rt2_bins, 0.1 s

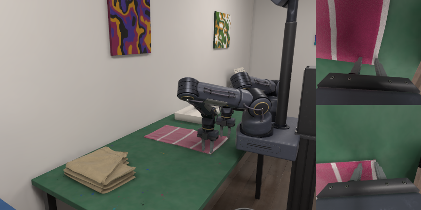R 303 -106 820, 0 0 -100, -100 0 0, 36. L 314 160 820, 0 0 -100, -100 0 0, 36. Base. Camera -191 1393 1416, 55 -80 -24, -83 -56 -2

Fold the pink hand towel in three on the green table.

0 128 128 127 128 128 128 171 128 128 127 128 128 128 170 128 128 128
